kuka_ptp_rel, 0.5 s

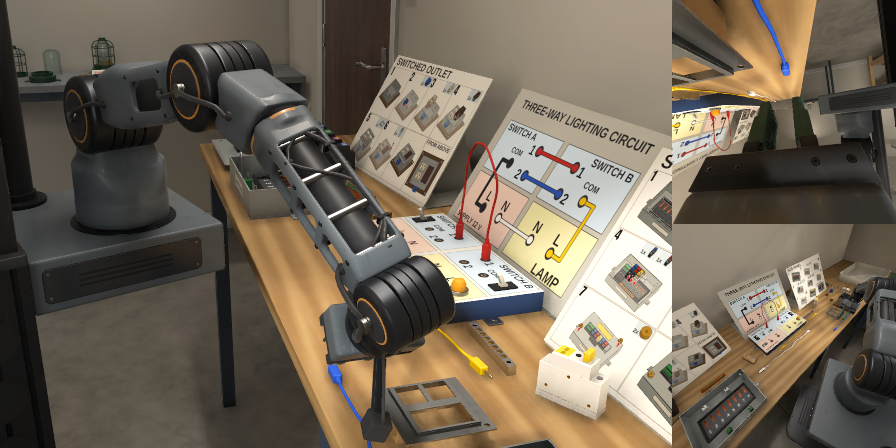R joints 84 69 55 19 102 21, 165 -465 77, 24 72 -65, -95 32 1, 23. Torso joints 564. Base. Camera -266 -1045 492, 54 77 -35, 82 -57 1

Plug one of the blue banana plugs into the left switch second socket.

PTP_REL {A1 0.24, A2 1.09, A3 -1.53, A4 0.08, A5 1.00, A6 0.10}
